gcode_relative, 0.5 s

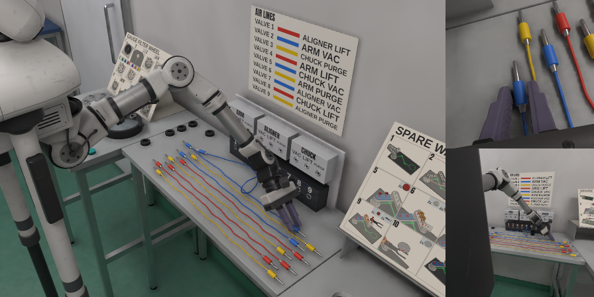R 698 -434 18, -7 -70 -71, -99 11 0, 20. Camera -101 -963 917, 57 60 -55, 72 -69 -1

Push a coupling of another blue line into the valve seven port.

G91 G1 X0.1 Y-0.3 Z0.0 A0.1 B-0.2 C-0.1 S0.0
